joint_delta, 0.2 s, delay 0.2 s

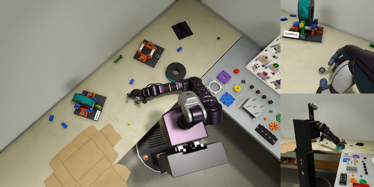R joints 44 13 -81 115 32 -60 65, 311 191 62, -32 39 -87, 77 64 0, 20, tips 13 17 91, 14 62 91, 5 37 62, -8 34 56, -18 33 50. Torso joints 693. Base. Camera -25 211 1305, 29 -6 -96, -25 -97 -1

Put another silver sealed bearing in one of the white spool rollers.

R495460493421498536479501t500499499i500501500m500500500l500500500 B500500500
